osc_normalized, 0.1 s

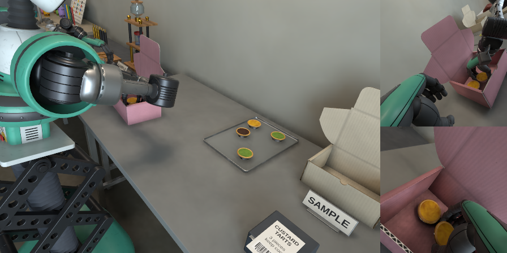R 442 96 21, -1 1 -100, 100 -7 -1, 43, tips 16 15 124, 21 71 125, 4 75 125, -13 73 121, -28 90 109. L 430 304 170, 12 -28 -95, -67 68 -29, 40, tips 14 -19 124, 21 -74 125, 4 -74 125, -13 -75 121, -28 -76 109. Base. Camera -153 -807 594, 62 56 -54, 70 -72 5

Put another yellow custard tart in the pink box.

[-0.005, -0.001, 0.005, 0.000, 0.000, 0.000, 0.08, 0.000, -0.007, -0.006, -0.001, 0.013, 0.000, 0.000, 0.000, 0.000, 0.000, 0.000, 0.000, -0.001, 0.007, -0.001, 0.000, 0.000, 0.000, 0.000, 0.000, 0.000, 0.17, 0.000, 0.000, 0.000, 0.000, 0.000, 0.000, 0.000, 0.000, 0.000, 0.000, 0.000, 0.000, 0.000, 0.000, 0.000, 0.000, 0.000, 0.000]
